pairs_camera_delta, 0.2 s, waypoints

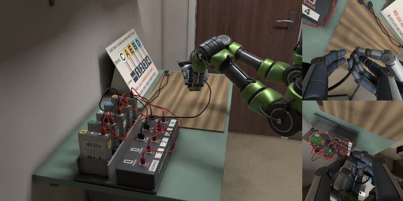R 163 -69 1343, -37 88 -31, 90 42 14, 12, tips 0 -17 146, 12 8 146, -12 17 146. L 167 -67 1328, -12 69 71, -16 -72 68, 31, tips 0 25 146, 12 -23 146, -12 -24 147. Base. Camera 690, -2 -90 -43

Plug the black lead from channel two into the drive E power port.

R: position x=+0 y=+0 z=+0 grip=-12 thumb thumb_x=+0 thumb_y=+5 thumb_z=-2 index index_x=+0 index_y=-1 index_z=+1 middle middle_x=+0 middle_y=-8 middle_z=-2 | L: position x=+0 y=+0 z=+0 grip=-5 thumb thumb_x=+0 thumb_y=-10 thumb_z=-1 index index_x=+0 index_y=+9 index_z=-1 middle middle_x=+0 middle_y=-10 middle_z=+0 | base forward=+0 left=+0 turn_left=+0.0
